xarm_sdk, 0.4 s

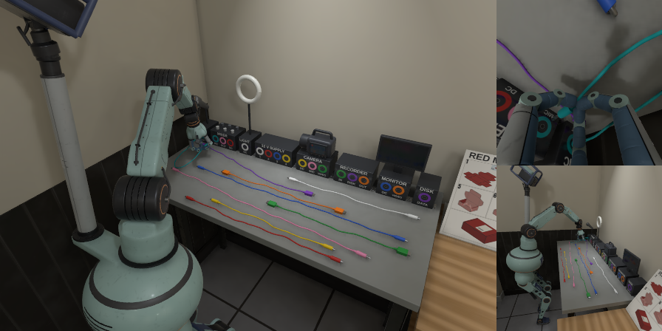R 559 300 31, 21 0 -98, -22 97 -5, 0, tips 0 -11 132, 2 2 131, -8 5 131. Base. Camera -436 -607 786, 70 46 -54, 52 -85 -4
arm.set_servo_cartesian([559.1, 299.7, 31.4, -177.1, 11.6, -166.6])
arm.set_gripper_position(0)
arm.move_thumb(0.0, -11.4, 132.1)
arm.move_index(2.4, 1.9, 131.4)
arm.move_middle(-7.6, 4.6, 130.9)
base.move(0.0, 0.0, 0.0)

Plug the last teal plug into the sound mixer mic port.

arm.set_servo_cartesian([564.6, 299.7, 32.1, -177.0, 11.7, -166.6])
arm.set_gripper_position(28)
arm.move_thumb(0.0, 3.1, 121.7)
arm.move_index(-15.5, -9.1, 113.8)
arm.move_middle(9.2, -5.3, 116.2)
base.move(-0.1, 0.0, 0.0)
